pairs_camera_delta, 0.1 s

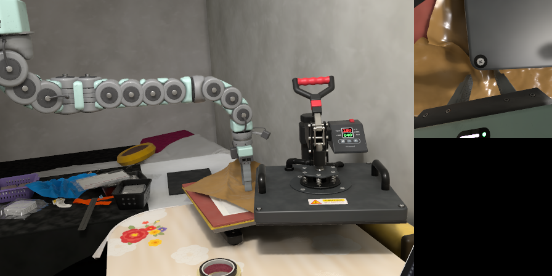R 138 159 1466, 11 97 23, 5 23 -97, 52. Base. Camera 1382, -8 -97 -24

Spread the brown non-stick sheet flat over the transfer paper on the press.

position x=+0 y=+5 z=+2 rotation rx=+0.1 ry=+0.0 rz=+0.0 grip=-1 | base forward=+0 left=+0 turn_left=+0.0
